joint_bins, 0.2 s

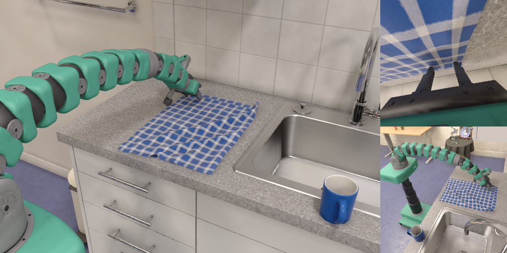R joints -12 30 5 4 -1 9 2, 955 57 20, 70 1 -71, -1 100 0, 48. Torso joints 437. Camera -257 -625 713, 74 43 -51, 49 -87 -1

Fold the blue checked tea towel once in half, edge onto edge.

128 128 128 128 128 128 128 110 128
